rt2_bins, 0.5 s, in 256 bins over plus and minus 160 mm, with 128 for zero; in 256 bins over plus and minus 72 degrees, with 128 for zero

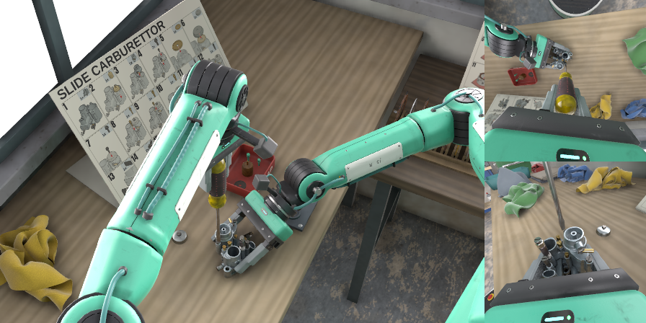R 561 -60 20, 28 84 -47, 95 -32 0, 75. L 575 -45 260, 7 0 -100, 10 99 1, 31. Base. Camera 139 433 1053, 40 -51 -76, -79 -61 -1

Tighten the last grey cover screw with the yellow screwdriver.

0 128 128 128 128 128 128 104 127 129 128 128 128 228 255 128 128 128
